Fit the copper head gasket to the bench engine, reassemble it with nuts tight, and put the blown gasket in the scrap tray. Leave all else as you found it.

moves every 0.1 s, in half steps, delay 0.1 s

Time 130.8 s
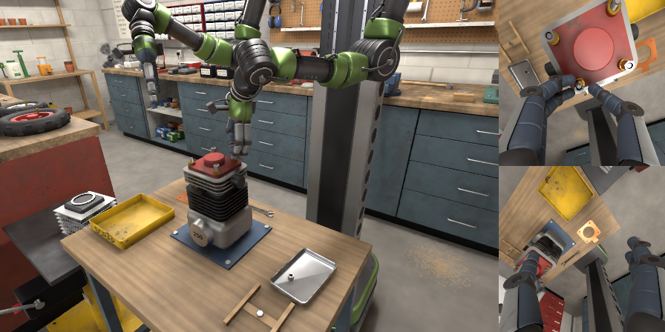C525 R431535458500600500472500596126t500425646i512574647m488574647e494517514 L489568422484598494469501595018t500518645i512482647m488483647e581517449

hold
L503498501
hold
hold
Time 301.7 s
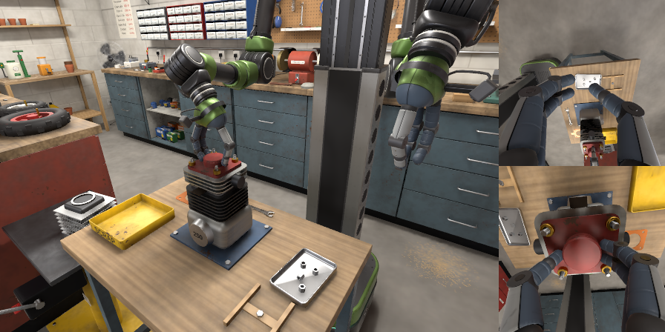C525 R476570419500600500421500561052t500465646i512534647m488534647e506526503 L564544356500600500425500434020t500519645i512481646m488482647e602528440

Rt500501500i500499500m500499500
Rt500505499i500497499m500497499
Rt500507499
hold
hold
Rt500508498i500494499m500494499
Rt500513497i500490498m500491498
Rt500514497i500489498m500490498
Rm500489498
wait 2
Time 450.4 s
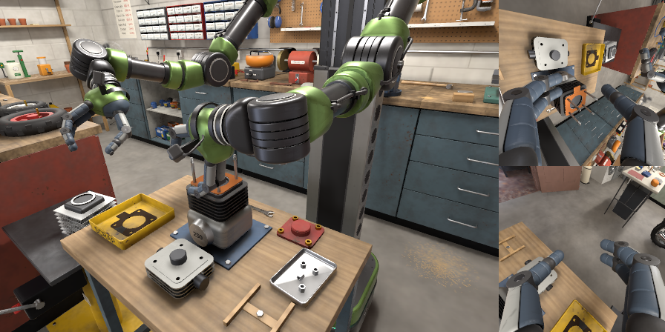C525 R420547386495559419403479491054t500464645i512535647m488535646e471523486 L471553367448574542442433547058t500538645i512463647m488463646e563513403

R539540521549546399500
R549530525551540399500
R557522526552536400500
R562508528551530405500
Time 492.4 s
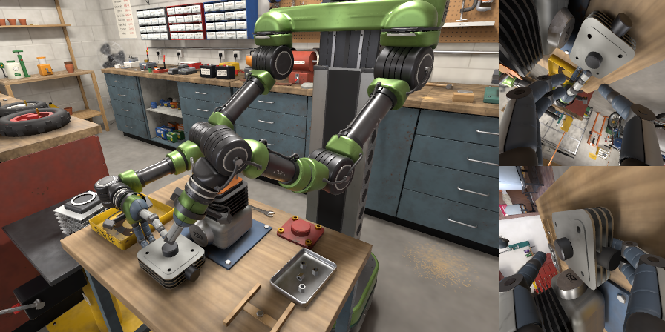C525 R438619395561560448454580539093t500437645i512547647m488547646e463579483 L456591382449570550472542413049t500534646i512468647m488468647e551581417

L451416481595416519500
L456422468595416514500
L462430455595416510500
L471442445596418507500
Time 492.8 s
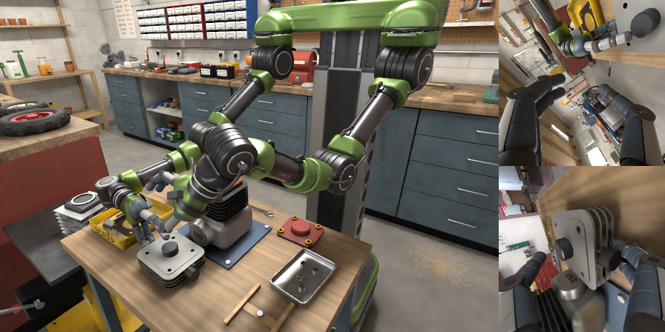C525 R438619394561561448454580539094t500437645i512547647m488547646e463579483 L447577379419536546501580440049t500534646i512468647m488468647e552580414

L479454439599418504500
L490468435600420500500
L497480432600422495500
L504496433600424491500
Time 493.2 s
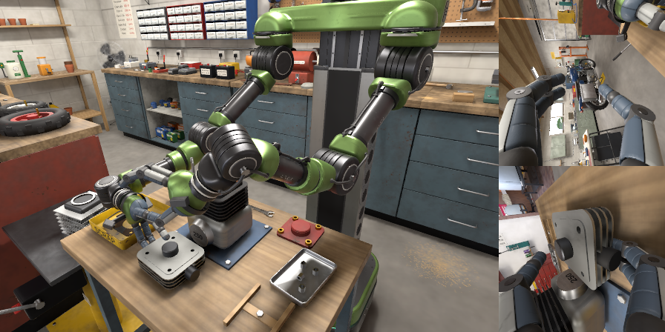C525 R438619394561561448454580539094t500437645i512547646m488547646e463579483 L442568370403515517514599495049t500534646i512468647m488468647e553579413

L512508436601424488500
L520524444602426483500
L526534452602428479500
L532546463603430476500
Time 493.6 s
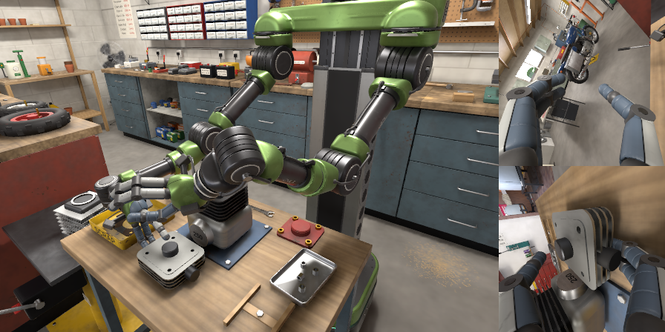C525 R438619394561561448454580539094t500437645i512547646m488547646e463579483 L443568358403520484508584554049t500534646i512468647m488468647e553578411

L537554476603432472500
L544562490604434469500
L550564505605436465500
L552566521605438460500
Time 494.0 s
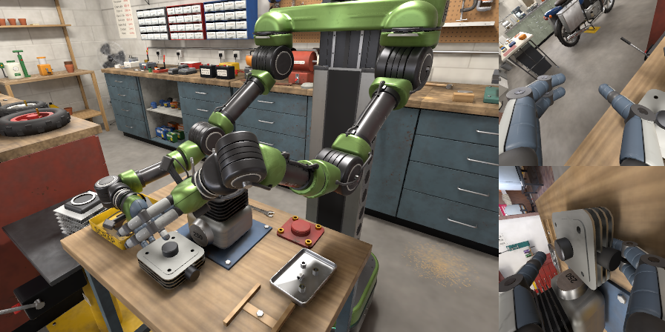C525 R438619394561561448454580539094t500437645i512547646m488547646e463579483 L448577353418548468488541591049t500534646i512468647m488468647e554578410

L554566536604440459500
L556562550604444454500
L558562560603446450500
L558562571603450446500
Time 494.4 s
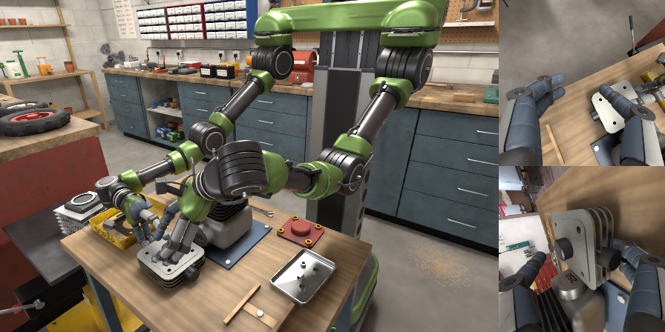C525 R438619394561561448454580539094t500437645i512547646m488547646e463580483 L457589358442579481459491591049t500534646i512468647m488468647e555577409

L555568575597456446500
L532584565572470459500
L506596550543484473500
L487594536
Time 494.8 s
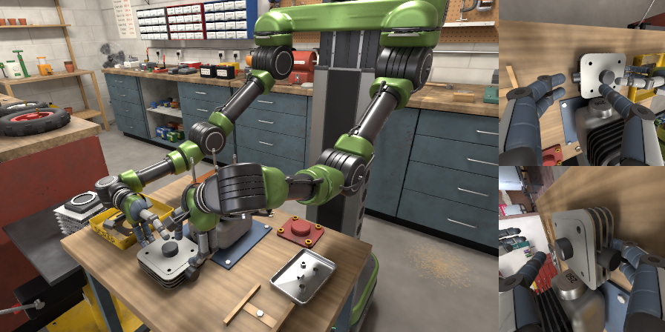C525 R438619394561561448454580539094t500437645i512547646m488547646e463579483 L465601370467593517432464563049t500534646i512468647m488468647e555578408

L482578525
L489550515
hold
hold
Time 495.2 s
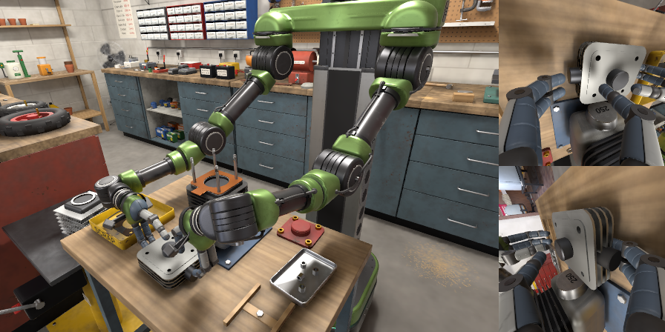C525 R438619394561561448454580539094t500437645i512547646m488547646e463580483 L463614375472593524428462559049t500534646i512468647m488468647e554579410

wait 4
L502498499
hold
hold
L502498499
hold
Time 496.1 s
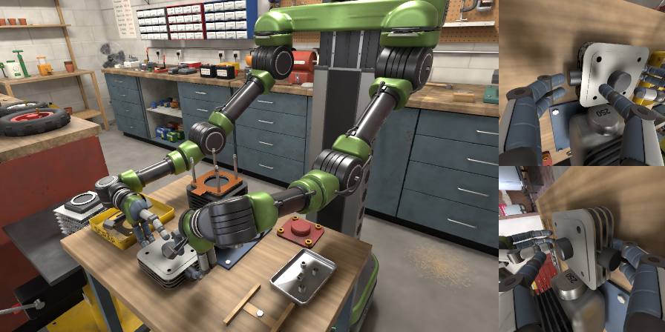C525 R438619394561561448454580539094t500437645i512547646m488547646e463579483 L463615375471593524428463559049t500534646i512468647m488468647e554579411

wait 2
Lt500487501
Lt500483499
Lt500477493
Lt500478491
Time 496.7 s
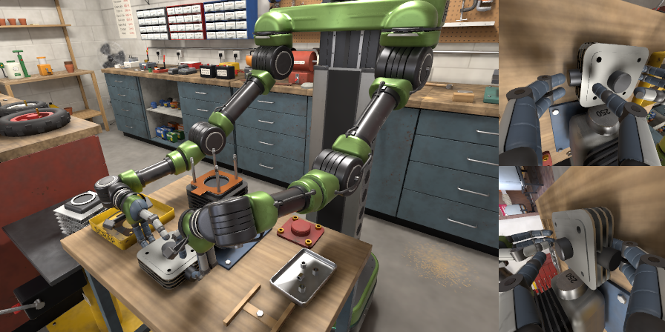C525 R438619394561561448454580539094t500437645i512547646m488547646e463579483 L463615375471593524428463559036t500521646i512468647m488468647e554579411

Lt500479490
Lt500480488
Lt500482487
Lt500484488
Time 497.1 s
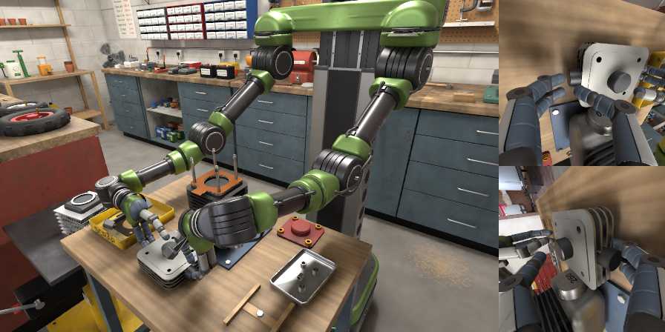C525 R438619394561561448454580539094t500437645i512547646m488547646e463579483 L463615375471593524428463559010t500494632i512468647m488468647e554579411

Lt500487490
Lt500488491
Lt500490492
hold
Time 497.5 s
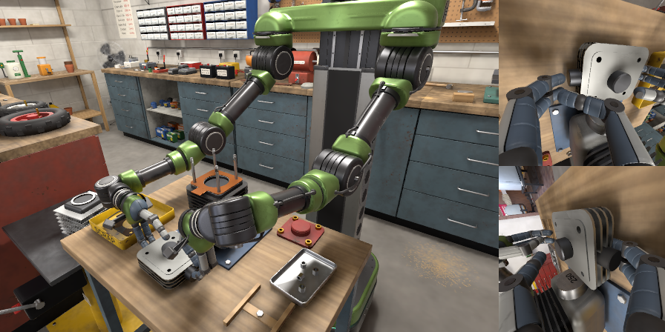C525 R438619394561561448454580539094t500437645i512547646m488547646e463579483 L463615375471593524428463559000t500478619i512468647m488468647e554579411

hold
L506506498504498505500
L508514494508498510500
L507524495512498514500
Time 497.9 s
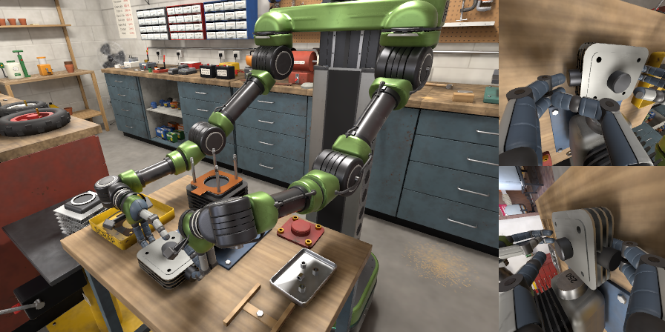C525 R438619394561561448454580539094t500437645i512547646m488547646e463579483 L463616375470592525429461558000t500473616i512468647m488468647e554579411

L504530498513500516500
L499532503513500516500
L497530503510500513500
L498522505506500510500
